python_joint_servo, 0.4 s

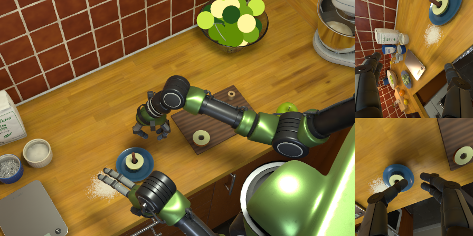R joints -27 22 80 19 -67 150, 586 76 129, 1 0 -100, -57 -82 -1, 25, tips 0 -21 145, 12 21 147, -12 21 146. L joints 10 -13 133 0 -108 0, 472 293 215, 77 14 -62, -61 -11 -78, 126, tips 0 75 145, 12 -74 147, -12 -74 147. Torso joints 816. Camera 9 536 1443, 37 -36 -85, -69 -73 1
right.servo_j([-0.474, 0.389, 1.400, 0.334, -1.162, 2.619])
right.gripper.move(0.025)
right.move_thumb(0.000, -0.021, 0.145)
right.move_index(0.012, 0.021, 0.147)
right.move_middle(-0.012, 0.021, 0.146)
left.servo_j([0.180, -0.235, 2.321, 0.001, -1.887, -0.001])
left.gripper.move(0.126)
left.move_thumb(0.000, 0.075, 0.145)
left.move_index(0.012, -0.074, 0.147)
left.move_middle(-0.012, -0.074, 0.147)
torso.move(0.816)

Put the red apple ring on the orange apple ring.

right.servo_j([-0.253, 0.249, 1.548, 0.454, -1.258, 2.411])
right.gripper.move(0.021)
right.move_index(0.012, 0.018, 0.146)
left.servo_j([0.180, -0.234, 2.321, 0.000, -1.887, 0.000])
